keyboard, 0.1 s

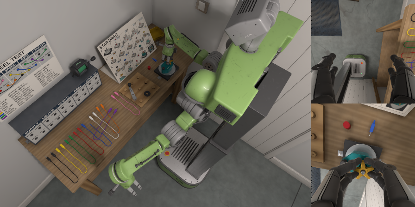R 134 1206 981, 0 100 0, 40 0 92, 3, tips 19 -10 145, 18 10 146, -18 18 147, -18 -19 147. L -94 1119 166, 0 100 1, -79 -1 62, 126, tips 18 74 147, 18 -74 147, -18 -74 147, -18 74 147. Base. Camera 1309, 4 88 47, 100 -4 0

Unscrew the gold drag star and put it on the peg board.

R> d1 r6 e3 thumb 0 -2 0 index 0 1 0
